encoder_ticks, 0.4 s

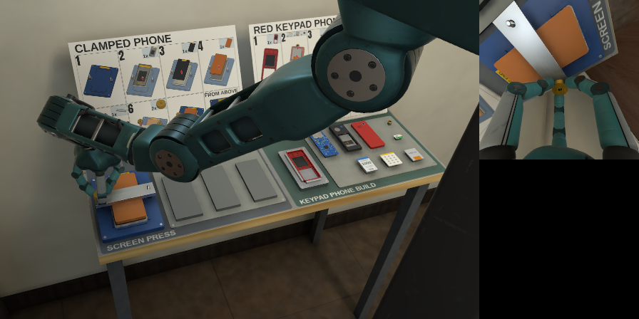R joints -21 39 50 -34 -98 -76, 555 132 44, 0 9 -100, -9 99 9, 22, tips 0 -18 151, 17 10 152, -17 10 152. Torso joints 762. Base. Camera -151 439 818, 51 -54 -67, -68 -73 7
1808,2490,2620,1664,933,1183,22,0,-18,151,17,10,152,-17,10,152,762,0,0,2048

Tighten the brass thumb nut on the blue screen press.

1847,2630,2339,1909,804,1814,7,0,-11,148,5,3,146,-3,1,145,762,0,0,2048
